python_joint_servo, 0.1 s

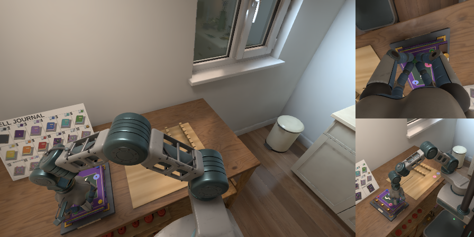R joints 11 -83 42 82 0 56 38, 366 403 104, 0 -1 -100, 83 55 -1, 14, tips 0 -16 157, 17 0 157, 0 16 157, -16 0 157. Torso joints 578. Base. Camera 18 136 795, 69 -24 -69, -33 -94 0
arm.servo_j([0.196, -1.449, 0.741, 1.435, 0.002, 0.973, 0.666])
arm.gripper.move(0.014)
arm.move_thumb(0.000, -0.016, 0.157)
arm.move_index(0.017, 0.000, 0.157)
arm.move_middle(0.000, 0.016, 0.157)
arm.move_ring(-0.016, 0.000, 0.157)
torso.move(0.578)
base.move(0.000, 0.000, 0.000)

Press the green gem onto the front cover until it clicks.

arm.servo_j([0.088, -1.366, 0.830, 1.290, 0.007, 1.021, 0.686])
arm.gripper.move(0.010)
arm.move_thumb(0.000, -0.015, 0.157)
arm.move_index(0.015, 0.000, 0.156)
arm.move_middle(0.000, 0.015, 0.157)
arm.move_ring(-0.014, 0.000, 0.156)
